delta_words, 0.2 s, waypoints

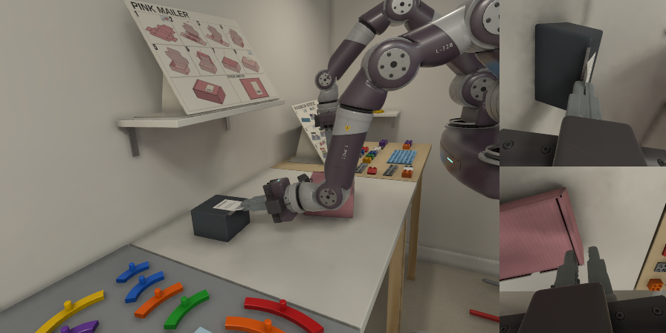R 258 233 992, 8 100 -3, 38 0 93, 16. L -30 299 718, -85 25 46, -22 -97 12, 0. Base. Camera 1181, -2 27 96, 100 8 0

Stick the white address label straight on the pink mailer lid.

R right 0 L down 2 tipaway 0 close 1 B500500500
